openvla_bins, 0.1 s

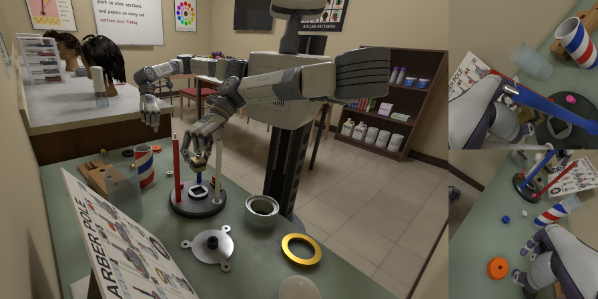R -300 -91 989, -11 91 41, 45 41 -79, 15, tips 15 25 124, 16 68 125, 6 43 74, -10 40 66, -22 39 59. L -77 28 670, -6 97 23, 82 -8 56, 31, tips 16 -23 124, 23 -69 125, 6 -70 125, -10 -43 56, -22 -42 51. Base. Camera 470, 5 -90 -44

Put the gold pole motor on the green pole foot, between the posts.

128 128 128 128 128 128 40 128 128 128 128 128 128 128 128 128 128 128 128 128 128 128 128 139 133 128 128 128 44 128 128 128 128 128 128 128 128 128 128 128 128 128 128 128 128 128 128
